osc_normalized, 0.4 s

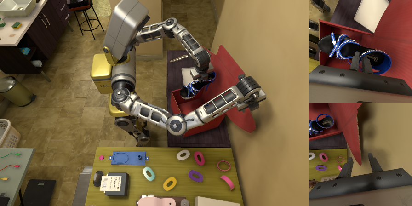R 626 -315 440, 44 11 -89, 87 20 45, 46. L 482 -60 343, 20 18 -96, 94 23 24, 10. Base. Camera 215 -675 1113, -2 53 -85, 100 -6 -5

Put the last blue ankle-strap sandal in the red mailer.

[0.000, 0.000, 0.000, 0.000, 0.000, 0.000, 0.17, 0.003, -0.005, -0.052, 0.000, 0.000, 0.000, 0.99, 0.000, 0.000, 0.000]
